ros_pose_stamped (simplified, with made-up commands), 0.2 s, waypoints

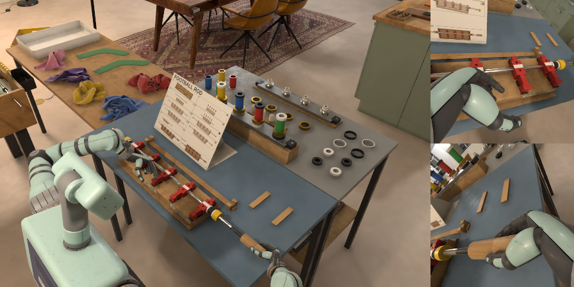R 542 -229 41, -11 97 -22, 91 1 -42, 25, tips 13 18 105, 18 55 105, 4 55 105. L 429 233 113, -25 -78 -57, -91 -1 42, 33, tips 12 -8 104, 13 -70 106, 5 -37 62. Base. Camera -51 -651 1089, 53 56 -64, 73 -68 0
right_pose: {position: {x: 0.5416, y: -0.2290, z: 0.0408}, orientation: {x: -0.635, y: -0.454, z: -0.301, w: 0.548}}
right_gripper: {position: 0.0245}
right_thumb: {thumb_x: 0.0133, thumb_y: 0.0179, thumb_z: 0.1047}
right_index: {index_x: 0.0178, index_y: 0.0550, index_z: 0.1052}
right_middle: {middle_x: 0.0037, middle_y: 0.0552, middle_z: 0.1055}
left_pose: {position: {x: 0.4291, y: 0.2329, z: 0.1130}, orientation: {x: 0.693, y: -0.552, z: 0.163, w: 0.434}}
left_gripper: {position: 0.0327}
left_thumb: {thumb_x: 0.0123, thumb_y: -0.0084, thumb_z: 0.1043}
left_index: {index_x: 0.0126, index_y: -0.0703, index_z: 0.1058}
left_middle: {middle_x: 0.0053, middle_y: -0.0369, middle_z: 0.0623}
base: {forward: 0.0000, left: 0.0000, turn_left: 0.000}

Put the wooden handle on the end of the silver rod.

right_pose: {position: {x: 0.5416, y: -0.2273, z: 0.0413}, orientation: {x: -0.635, y: -0.454, z: -0.301, w: 0.548}}
right_gripper: {position: 0.0094}
right_thumb: {thumb_x: 0.0144, thumb_y: 0.0290, thumb_z: 0.1026}
right_index: {index_x: 0.0174, index_y: 0.0491, index_z: 0.1035}
right_middle: {middle_x: 0.0031, middle_y: 0.0512, middle_z: 0.1045}
left_pose: {position: {x: 0.4291, y: 0.2328, z: 0.1130}, orientation: {x: 0.693, y: -0.552, z: 0.162, w: 0.433}}
left_gripper: {position: 0.0323}
left_thumb: {thumb_x: 0.0124, thumb_y: -0.0083, thumb_z: 0.1043}
left_index: {index_x: 0.0127, index_y: -0.0705, index_z: 0.1058}
left_middle: {middle_x: 0.0053, middle_y: -0.0368, middle_z: 0.0630}
base: {forward: -0.0001, left: -0.0002, turn_left: 0.000}
